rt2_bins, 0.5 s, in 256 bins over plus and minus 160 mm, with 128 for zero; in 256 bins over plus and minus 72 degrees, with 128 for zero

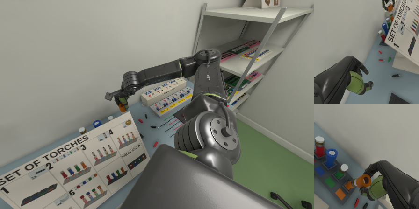R 453 -357 175, -2 1 -100, 98 -19 -2, 30, tips 15 23 124, 24 70 126, 6 67 125, -10 42 57, -22 41 52. L 557 195 231, 0 0 -100, -50 87 0, 13, tips 15 -27 124, 15 -66 125, 7 -44 74, -10 -40 66, -21 -39 60. Base. Head -59 44. Camera 66 -71 623, 37 -62 -70, -86 -51 0

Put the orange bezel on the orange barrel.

0 131 133 125 128 127 129 215 129 135 127 128 125 128 128 126 128 128 128 128 128 128 128 128 128 128 128 128 128 222 128 128 128 128 128 128 128 128 128 128 128 128 128 128 128 128 128 128 128 128
